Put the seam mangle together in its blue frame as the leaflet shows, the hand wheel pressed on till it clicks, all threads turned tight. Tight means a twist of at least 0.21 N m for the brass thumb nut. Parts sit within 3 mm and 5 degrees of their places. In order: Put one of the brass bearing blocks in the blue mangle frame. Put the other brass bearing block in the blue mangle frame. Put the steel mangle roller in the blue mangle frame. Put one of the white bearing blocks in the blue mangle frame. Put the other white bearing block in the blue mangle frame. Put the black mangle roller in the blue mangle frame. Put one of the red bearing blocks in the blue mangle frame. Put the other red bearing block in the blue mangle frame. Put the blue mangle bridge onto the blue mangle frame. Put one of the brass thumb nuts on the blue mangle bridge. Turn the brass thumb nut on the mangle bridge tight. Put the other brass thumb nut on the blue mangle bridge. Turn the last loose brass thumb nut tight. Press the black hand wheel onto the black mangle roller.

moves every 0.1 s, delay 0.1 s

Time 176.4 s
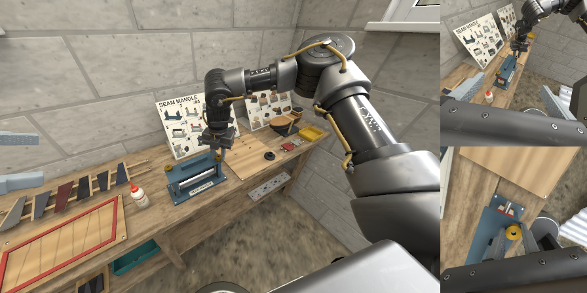C540 R496609352500600500586500449028e552520335 L425543288560551562570503429110e345524196 E483540

R501501501500561500500e498499500
R501501501500560500500
R501501500500560499500e498497499
R501501500500561499500
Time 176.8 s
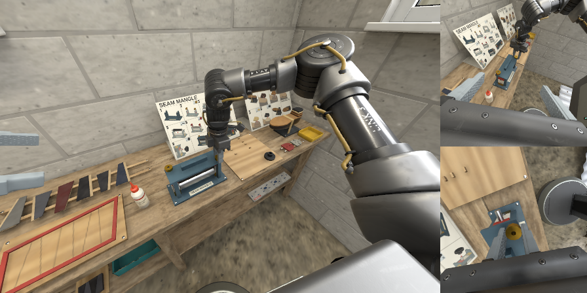C540 R496609352500600500522500402028e552521335 L425543288560551562570503429110e345524196 E483540

R501501500500560500500e499500500
R501501500500560500500e500499499
R501501500500560500500
R501501500500561500500e501505502
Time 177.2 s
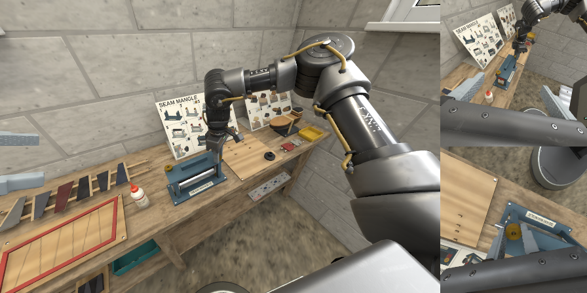C540 R496609352500600500454500411028e552520335 L425543288560551562570503429110e345524196 E483540

R501501500500553500500e500502501
R501501500500532500500
hold
hold
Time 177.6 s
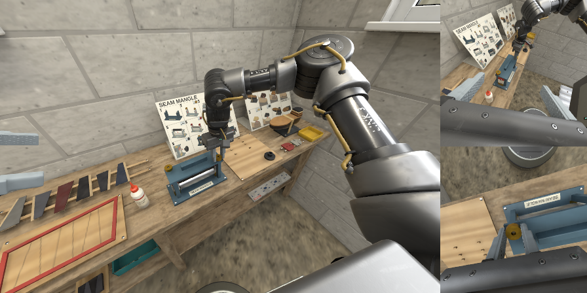C540 R496609352500600500412500452028e552521335 L425543288560551562570503429110e345524196 E483540

hold
R501501500500499500510
R501501500500499500508
hold
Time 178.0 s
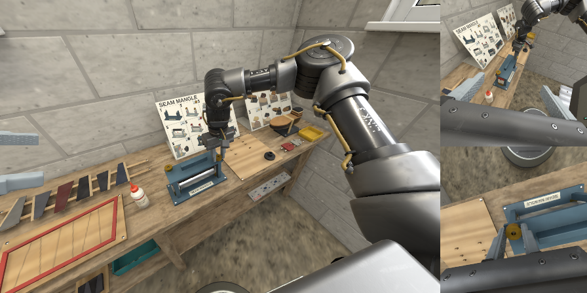C540 R496609352500600500413500452037e552521335 L425543288560551562570503429110e345524195 E483540

hold
R500499500500492500500
R500499499500471500500
R500499500500452500500
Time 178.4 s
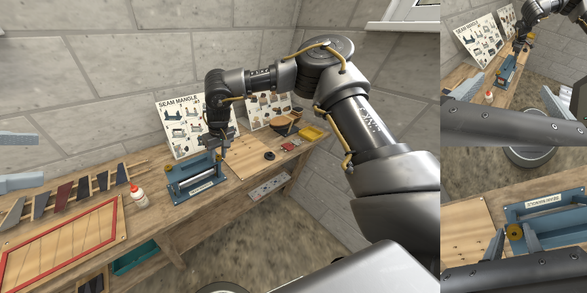C540 R496609352500600500420500439036e552521335 L425543288560551562570503429110e345524195 E483540

R500500500500442500500e496489495
R500500500500440500500
R500500499500439500500
R500499500500439500500e495488494
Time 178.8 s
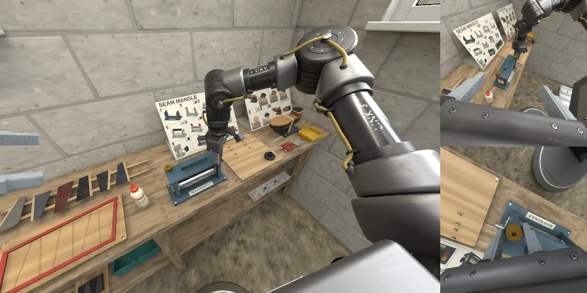C540 R496609352500600500477500403036e551518334 L425543288560551562570503429110e345524195 E483540

R500500500500439500500
R500500500500440500500
R500500500500440500500
R500499500500440500500e498495497
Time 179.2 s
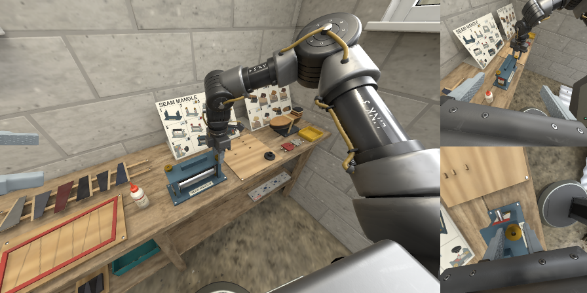C540 R496609352500600500554500416036e549514332 L425543288560551562570503429110e345524195 E483540

R500499500500440500500
R501500500500439500500e500500500
R501500500500439500500
R500500500500439500500e500501501
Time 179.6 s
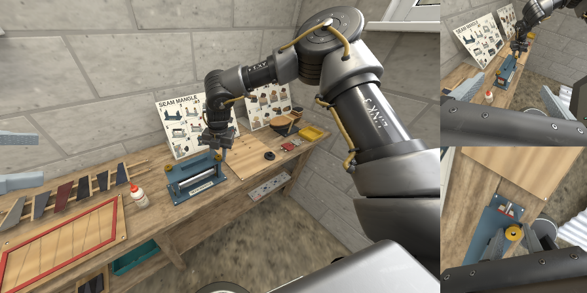C540 R496609352500600500600500491036e548512331 L425543288560551562570503429110e345524195 E483540

R500500500500439500500
R500500500500439500500e500502501
R500500500500440500500e500502501
R500500500500440500500
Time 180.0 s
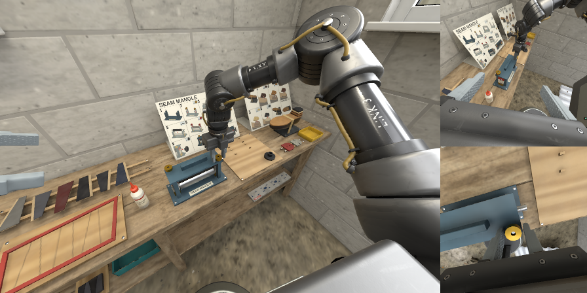C540 R496609352500600500582500558036e548512331 L425543288560551562570503429110e345524195 E483540

R500500500500440500500e500500500
R500500499500440500500
R500500500499440500500e501502501
R500500500500439500500
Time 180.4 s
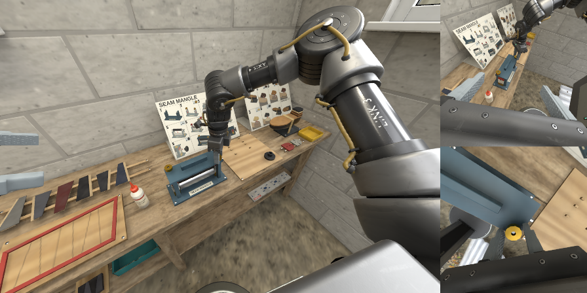C540 R496609352500600500515500599036e548512331 L425543288560551562570503429110e345524195 E483540

R501500500500439500500e501503502
R501500500500439500500
R500500500500439499500e500502501
R500500500500448499500
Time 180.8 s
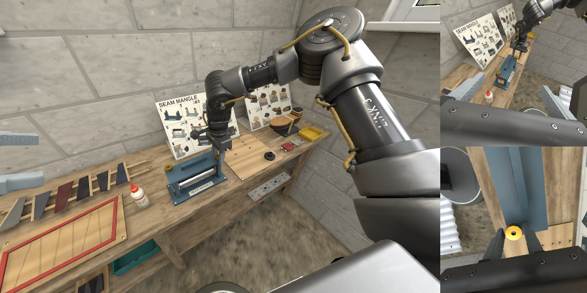C540 R496609352500600500439500579036e548512331 L425543288560551562570503429110e345524195 E483540

R500500500500469500500e501502501
R500499500500488500500
hold
hold
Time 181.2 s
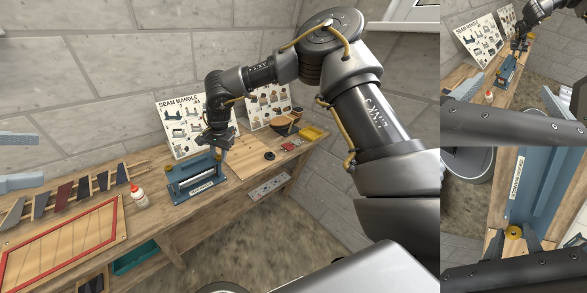C540 R496609352501600500414500551036e548512331 L425543288560551562570503429110e345524195 E483540

R500500500500500500463
hold
hold
hold
R500500500500502500500
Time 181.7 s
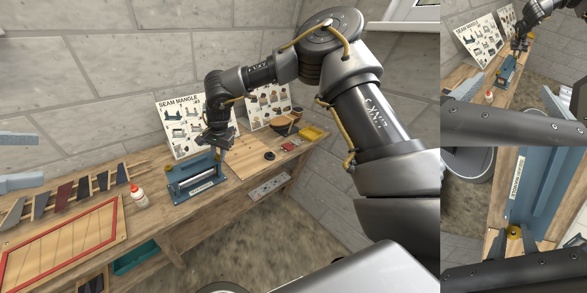C540 R496609352501600501414500551027e548512331 L425543288560551562570503429110e345524195 E483540

R500500500500518500500
R500500500500537500500
R500500500500551500500
R500500500500556500500
